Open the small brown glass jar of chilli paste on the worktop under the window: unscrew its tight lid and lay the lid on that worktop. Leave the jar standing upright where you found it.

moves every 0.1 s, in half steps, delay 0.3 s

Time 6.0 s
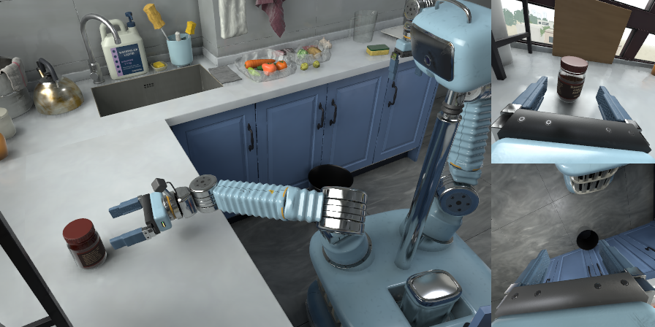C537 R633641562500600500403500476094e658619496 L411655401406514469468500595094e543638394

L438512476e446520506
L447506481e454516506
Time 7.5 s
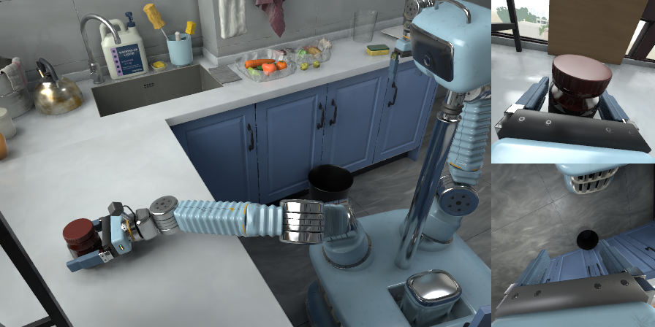C537 R633641562500600500403500476094e658619496 L389662393406514469469500595081e522646394

L502496499500500500490
L502492499500500500490
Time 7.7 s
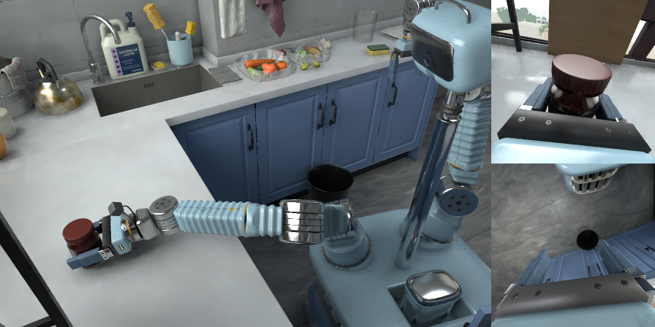C537 R633641562500600500403500476094e658619496 L389662393406514469469500595073e522646394

L502488499
L502478499
L504468500
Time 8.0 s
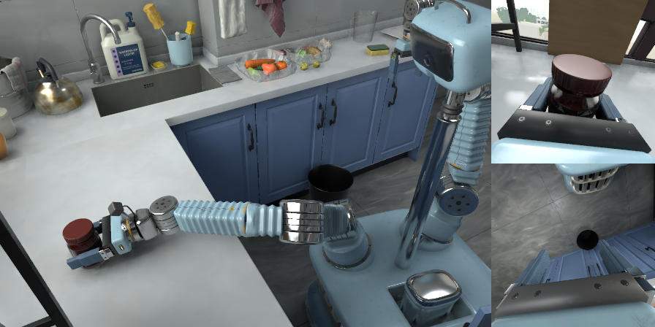C537 R633641562500600500403500476094e658619496 L389662393406514469469500595073e522646394

L503464501
L503470501
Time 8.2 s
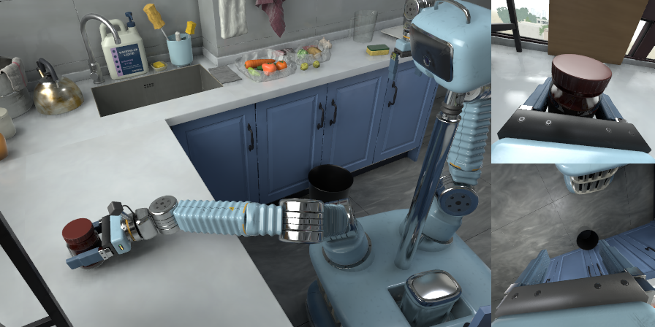C537 R633641562500600500403500476094e658619496 L389662393406514469469500595073e522645395

L502478499
hold
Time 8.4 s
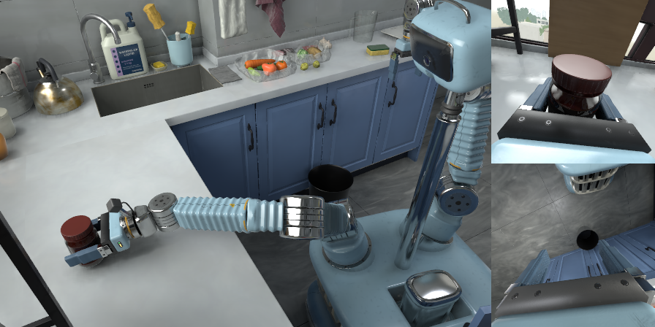C537 R633641562500600500403500476094e658619496 L389659393406514469469500595073e523644396

hold
hold
